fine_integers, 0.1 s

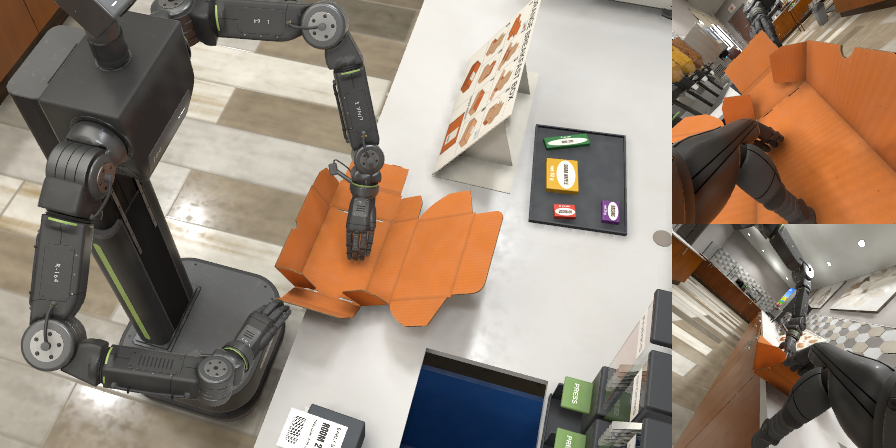R 405 -258 964, 11 51 -85, 18 83 52, 81, tips 13 -11 103, 18 87 105, 3 89 105, -11 90 102, -24 88 86. L 504 37 903, 1 -3 -100, -13 99 -3, 81, tips 13 10 103, 18 -89 104, 3 -90 105, -11 -90 102, -24 -88 86. Base. Camera 789 -849 2323, -20 53 -83, 95 30 -3
40507,-25843,96414,3091,29535,8312,8060,1298,-1062,10323,1789,8739,10483,344,8921,10497,-1077,9014,10243,-2374,8809,8562,50436,3657,90296,-2044,31281,-494,8060,1283,968,10281,1772,-8927,10416,341,-8953,10529,-1070,-8981,10235,-2366,-8791,8572,0,0,0

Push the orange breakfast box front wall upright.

41003,-21832,98649,1925,29690,8764,8060,1247,-1023,10272,1793,8920,10468,344,9121,10497,-1075,9031,10238,-2373,8852,8513,50324,3698,89549,-2107,31338,-413,7163,1468,672,10356,1774,-8905,10425,328,-8739,10602,-1068,-8998,10231,-2366,-8789,8573,-6,-3,-1
